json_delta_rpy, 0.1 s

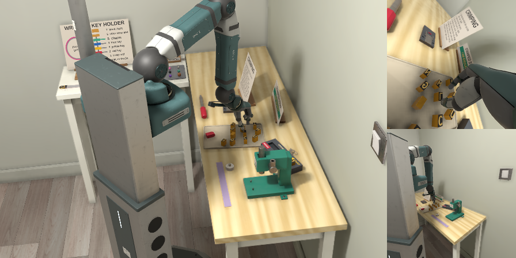R 504 14 57, 4 -16 -99, 97 23 0, 16, tips 15 26 125, 15 69 126, 6 44 74. Base. Camera -763 -1200 1275, 52 64 -57, 74 -67 -7

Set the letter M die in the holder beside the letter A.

{"arm": {"position": {"x": 0.8, "y": 5.5, "z": -3.5}, "rotation": {"roll": 0.1, "pitch": 0.0, "yaw": 0.5}}}
